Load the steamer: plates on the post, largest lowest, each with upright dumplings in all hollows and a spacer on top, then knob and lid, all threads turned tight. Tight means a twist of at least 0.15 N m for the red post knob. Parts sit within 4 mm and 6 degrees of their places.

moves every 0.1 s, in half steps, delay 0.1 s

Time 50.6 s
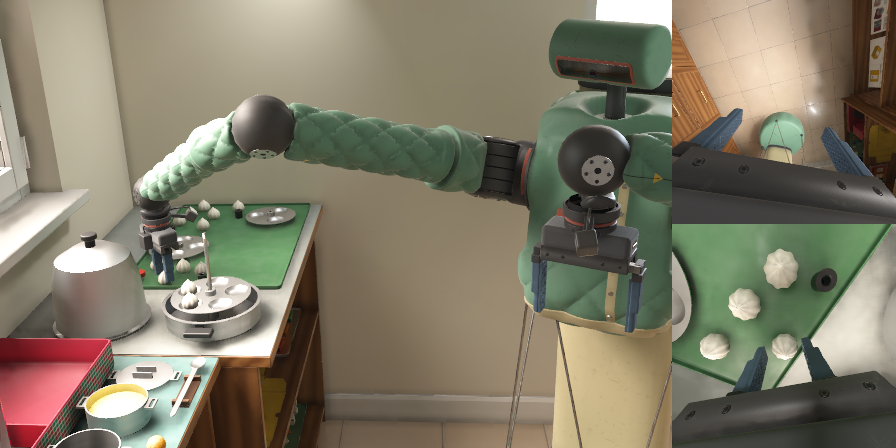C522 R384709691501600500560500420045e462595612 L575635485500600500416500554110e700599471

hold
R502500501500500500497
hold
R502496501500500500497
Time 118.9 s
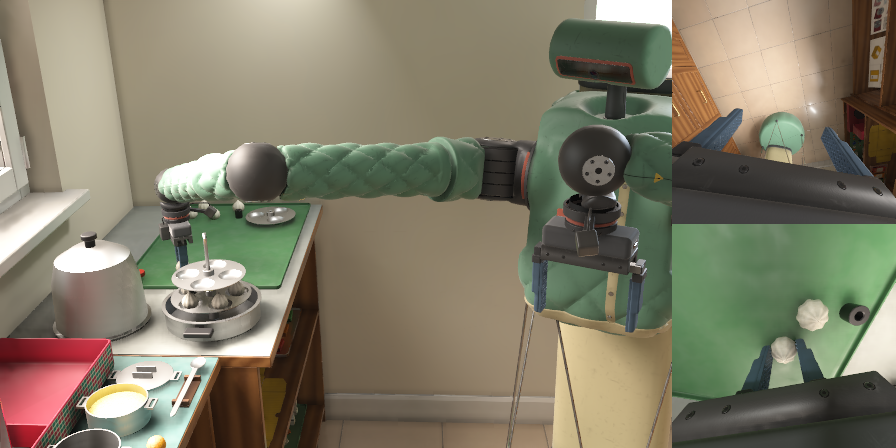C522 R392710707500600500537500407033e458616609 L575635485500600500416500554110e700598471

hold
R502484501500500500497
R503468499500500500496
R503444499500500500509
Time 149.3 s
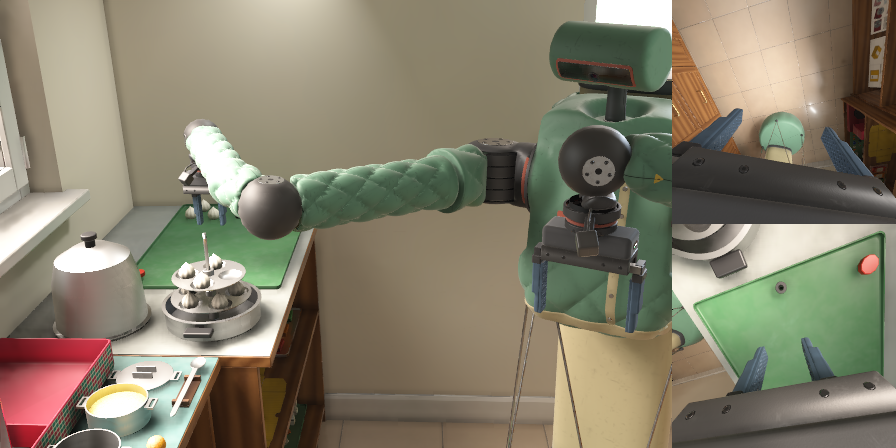C522 R412682714500600500403500525048e461629599 L575635485500600500416500554110e700599471

R485518608500532500500
R484518610502534501500
R485516608501534503500
R485516608499532502500
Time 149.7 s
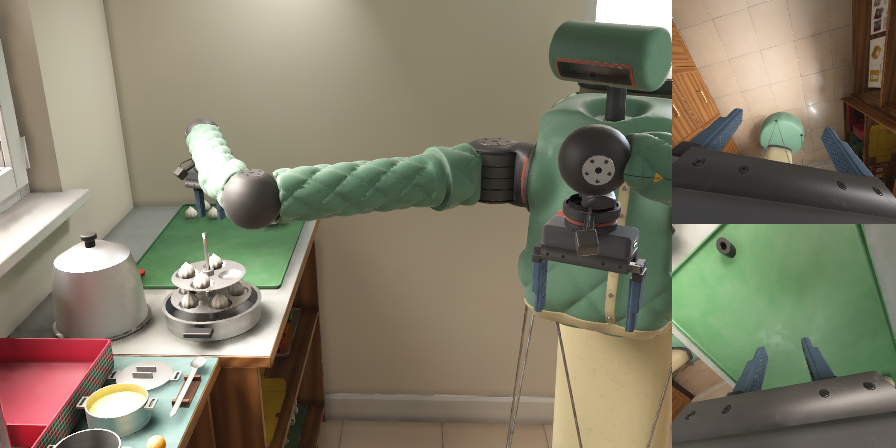C522 R408686736500600500412500548048e452632620 L575635485500600500416500554110e700599471

R486518611500532500500
R486518611502534501500
R484518610502534501500e478510597
R484516610501534503500 Le487502495
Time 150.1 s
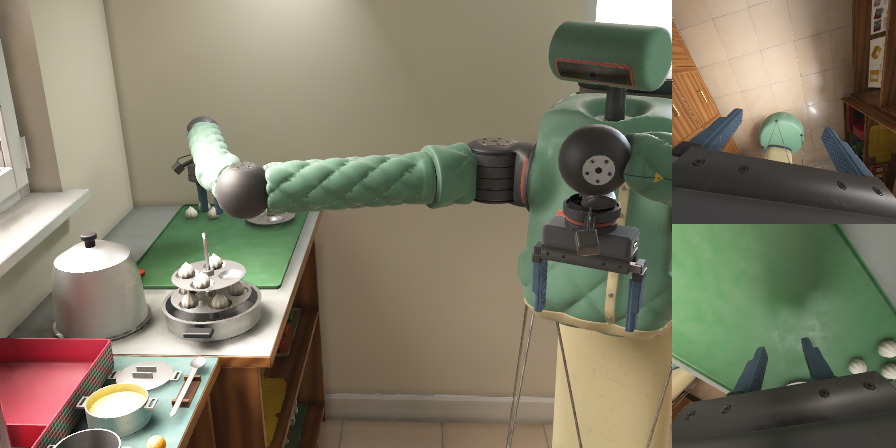C522 R404691760501600500427500568048e446634642 L575635485500600500416500554110e700598471

R485516608501534503500
R487520609499534502500
R484514605499532502500
R485516602502530501500
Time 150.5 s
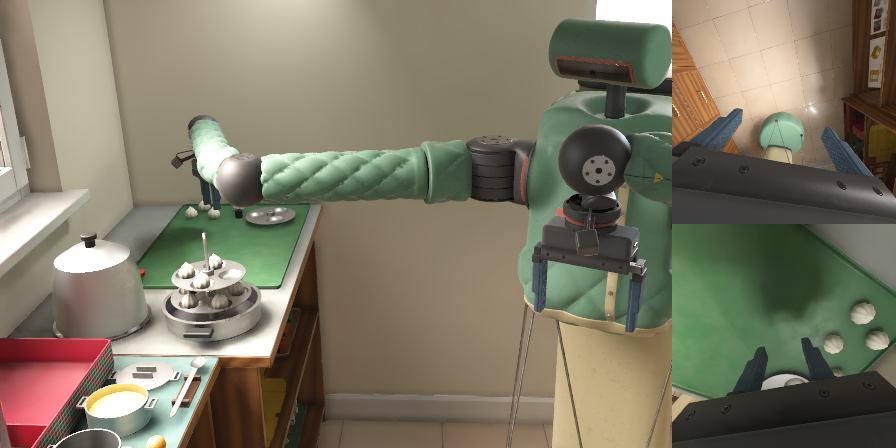C522 R401695783500600500446500584048e444636666 L575635485500600500416500554110e700599471

R487514585502526501500
R491510570501522503500
R494504547499514502500
R497500533500510500500
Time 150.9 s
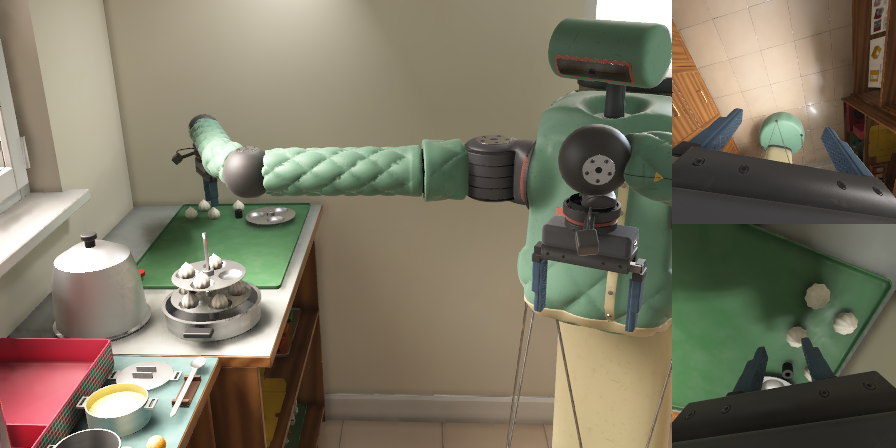C522 R398698797500600500459500591048e445638682 L575635485500600500416500554110e700599471

R499500519502506501500
hold
hold
R504496501
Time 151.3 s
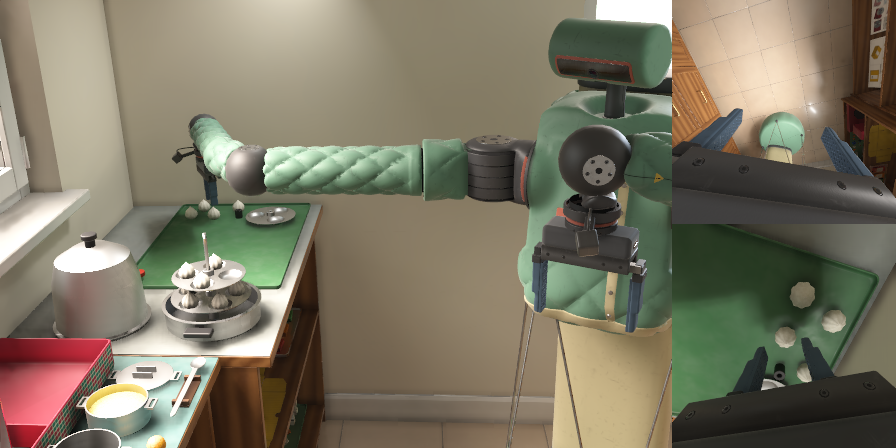C522 R398699800500600500462500592048e445638684 L575635485500600500416500554110e700599471

hold
hold
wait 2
R503496499
hold
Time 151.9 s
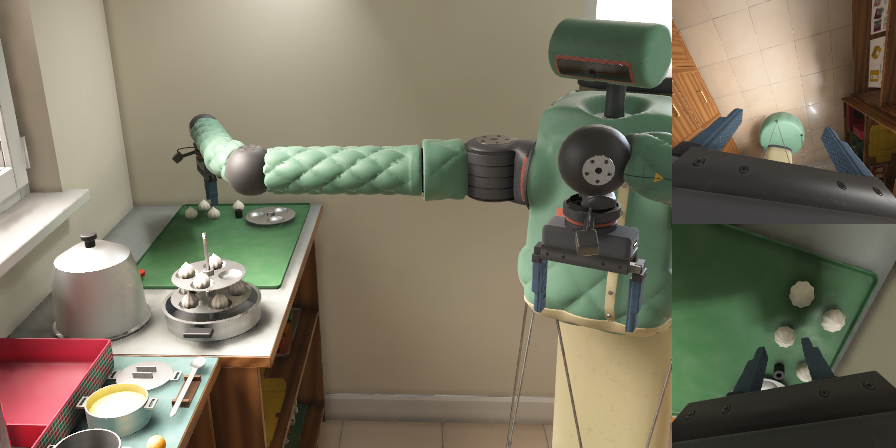C522 R398699800500600500462500592048e445638684 L575635485500600500416500554110e700599471

R503496499
hold
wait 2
R502502501e498498499
R502512501e501500503
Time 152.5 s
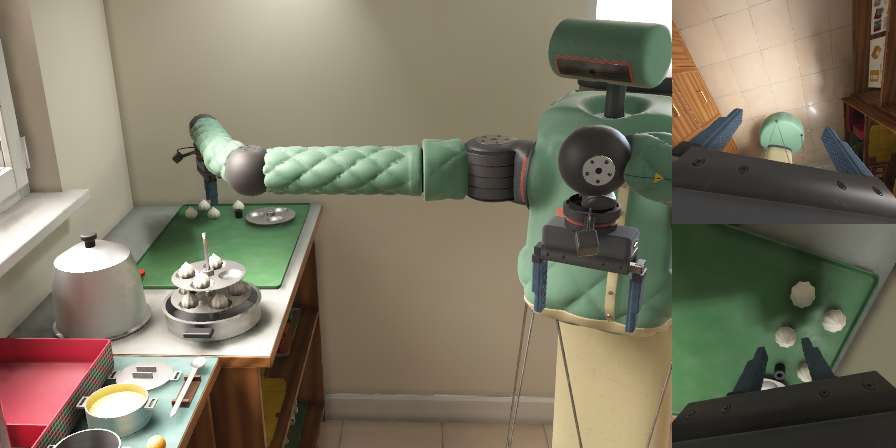C522 R398699800500600501462500592048e445638684 L575635485500600500416500554110e700599471

R503524503498502499500e500502506
R502534505e503510508
R502536505
R502530501499500502497
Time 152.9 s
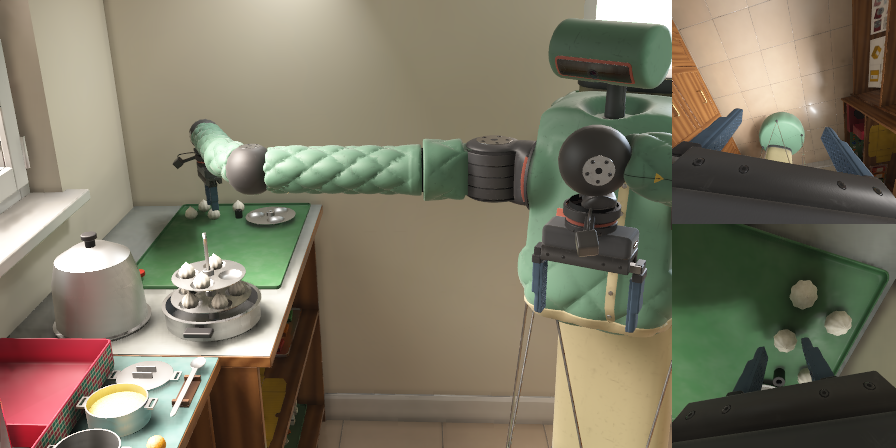C522 R398706800500600500463501593048e445639686 L575635485500600500416500554110e700599471

R502518501
R503510499
R504504500
R502498501500500500497
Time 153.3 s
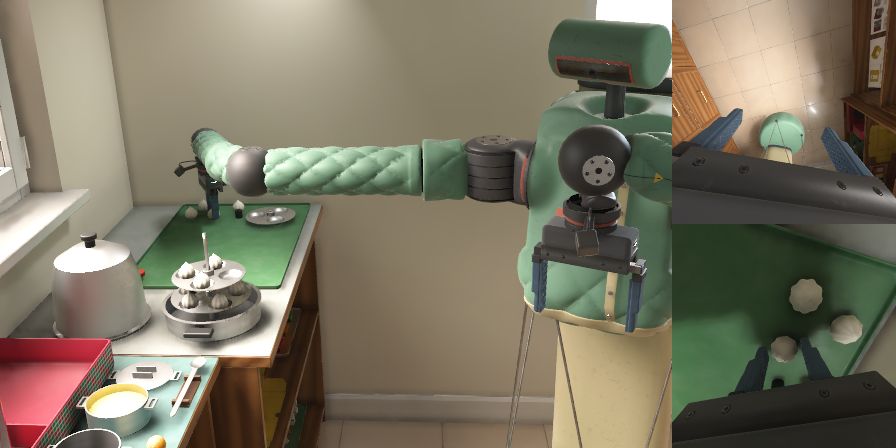C522 R398710800500600499463500593045e445640686 L575635485500600500416500554110e700599471

R502496501
R502496501500500500497
hold
R502496501500500500497
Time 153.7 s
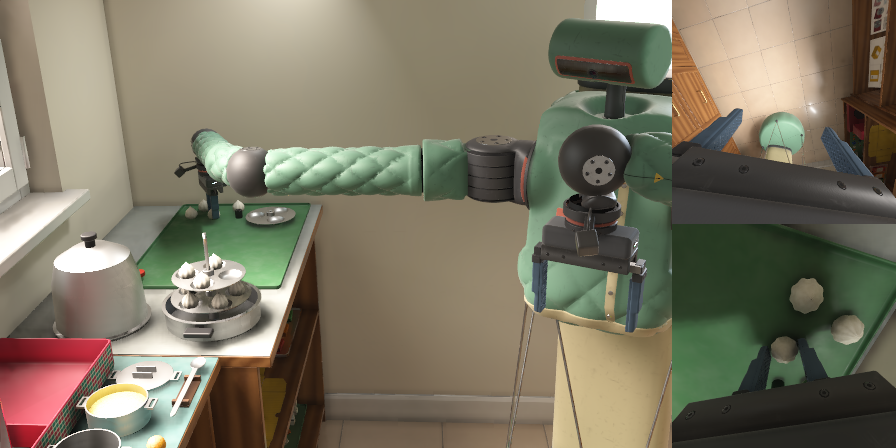C522 R398710800500600500463500593039e445640686 L575635485500600500416500554110e700599471

hold
R504496501500500500497
hold
hold
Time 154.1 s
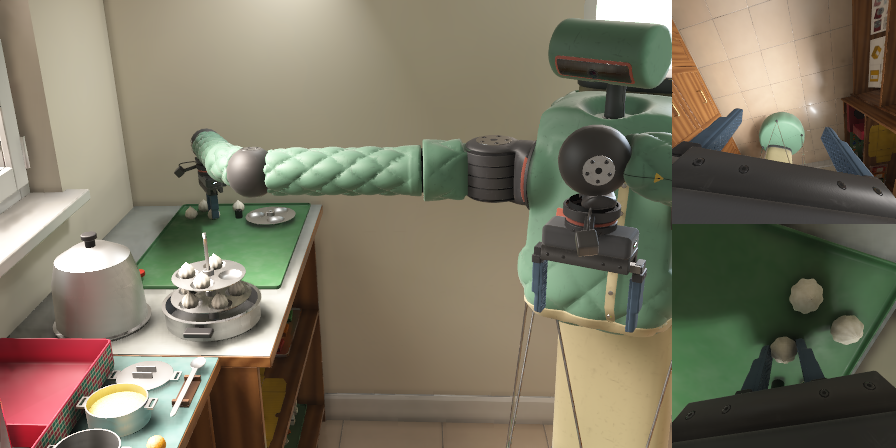C522 R398710800500600500463500593034e445640686 L575635485500600500416500554110e700599471

R503496499
R503496499500500500497
R502496501500500500496
R502496501500500500509
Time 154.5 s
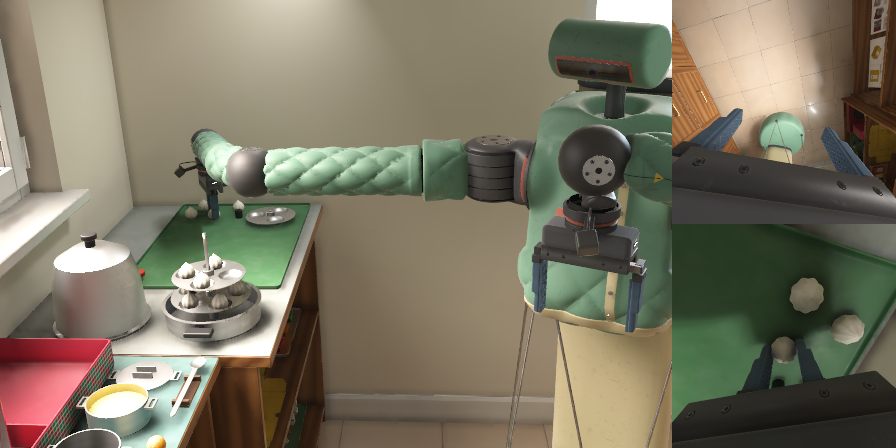C522 R398710800500600500463500593031e445640686 L575635485500600500416500554110e700599471

R502494501499500502497
R503486499
R503472499
R503448499500500500509
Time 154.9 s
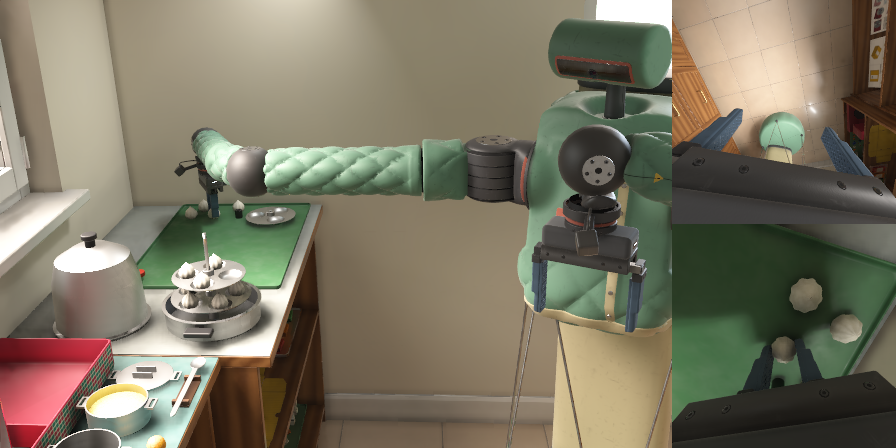C522 R398707800500600499463500593031e445639685 L575635485500600500416500554110e700599471

R503428497500500500497
R507418481500500500496
R512422460500500500509
R517438431
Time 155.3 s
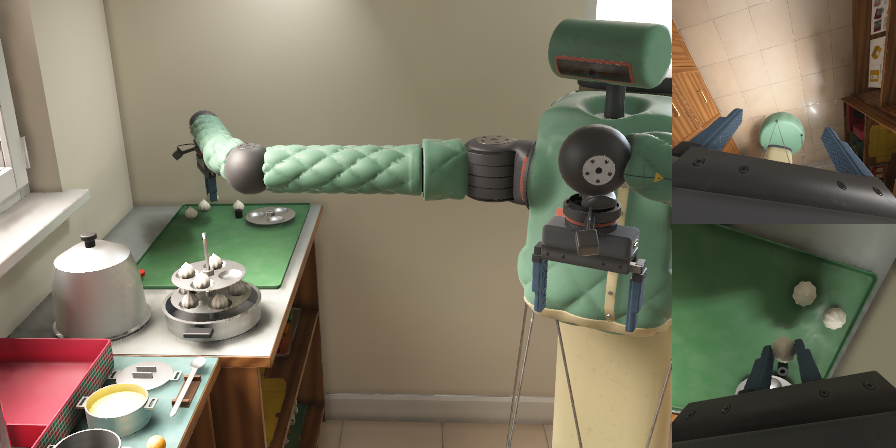C522 R399693796499600500463500593029e445636680 L575635485500600500416500554110e700599471

R520452411500500500497
R524464397e496490391
R527470395e501486389
R526472396499500497509
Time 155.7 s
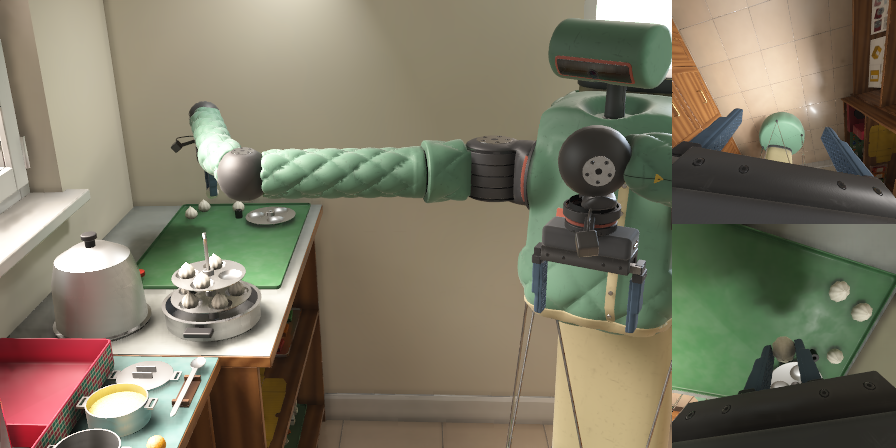C522 R403685776499600500463500593029e444633658 L575635485500600500416500554110e700599471

R525472394499500497497
R525470396500500500496
R525472394500500500509
R526470392
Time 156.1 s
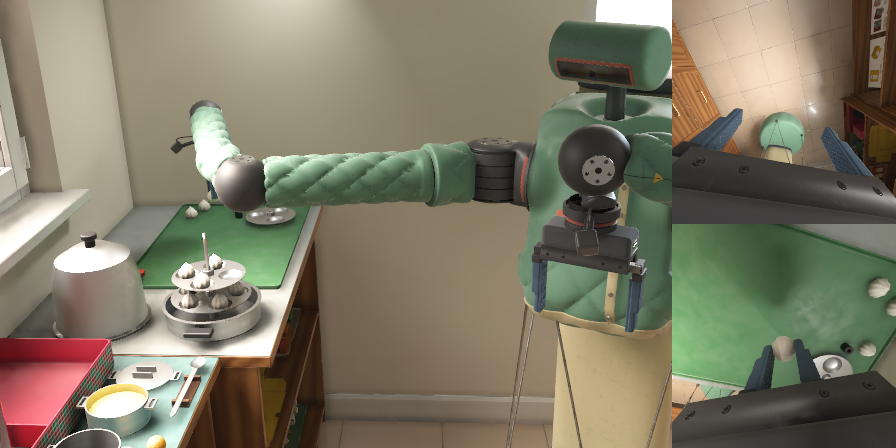C522 R408679754499600500463500593028e447632636 L575635485500600500416500554110e700599471

R526470392499500497497
R527472395
R526472396
R525472396498500499496
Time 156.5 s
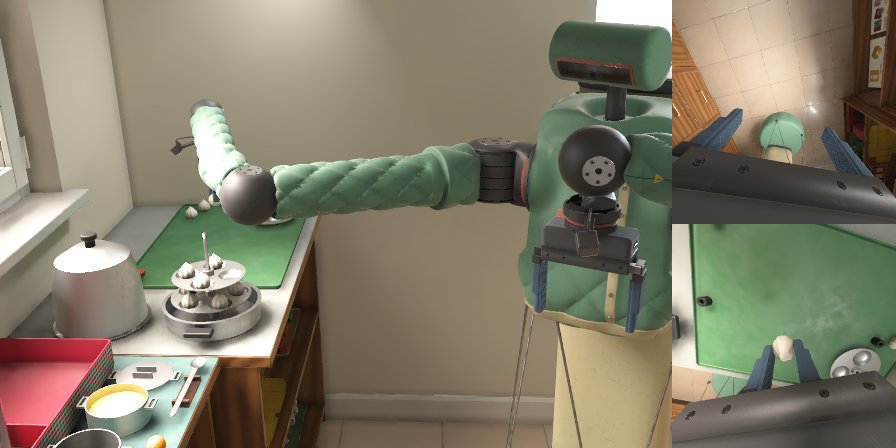C522 R413673731500600500462500593027e454631614 L575635485500600500416500554110e700599471

R525470396498500499509
R525470394
R525470394500500500497e555498399
R525470394500500500509e561494402
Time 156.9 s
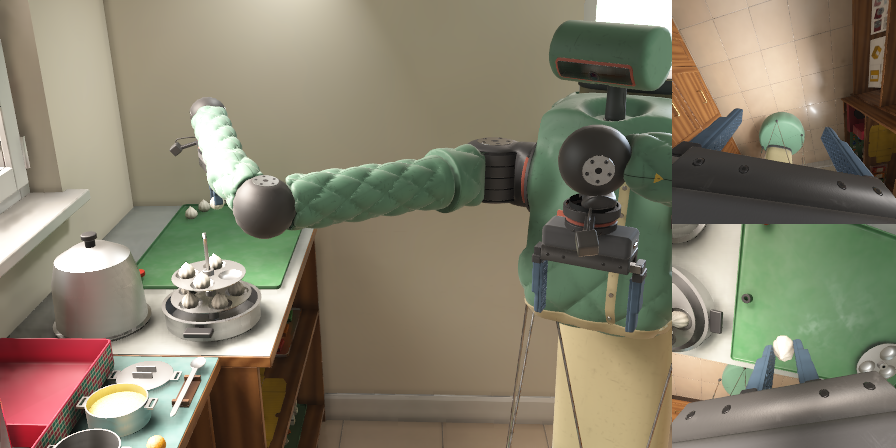C522 R418668708499600500463500593027e464630595 L575635485500600500416500554110e700598471

R525470396e569468403
R526472396e576452408
R525466394e579460409
R527472395
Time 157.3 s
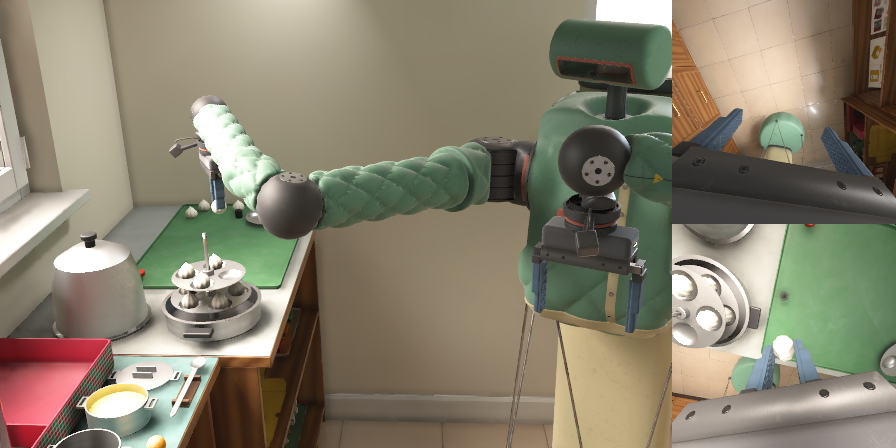C522 R423662686499600500463500593027e478621576 L575635485500600500416500554110e700598471

R525476396
R523478395
R523478393
R526480396
